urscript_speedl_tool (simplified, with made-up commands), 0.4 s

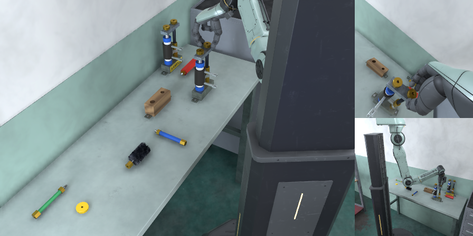R 91 732 1263, 0 100 1, -88 0 48, 31, tips 19 31 148, 31 81 149, 8 80 149, -13 49 80. Base. Camera 952, -2 66 75, 100 3 0

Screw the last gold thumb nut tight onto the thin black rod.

speedl(in_tool([0.000, 0.000, 0.000, 0.02, 0.01, -1.41]), a=5)
rq_move(200)
set_thumb([0.000, 0.010, 0.000])
set_index([-0.001, -0.006, 0.000])
set_middle([0.000, -0.008, 0.000])
set_ring([0.000, 0.000, 0.000])
set_base([0.000, 0.000, 0.000])
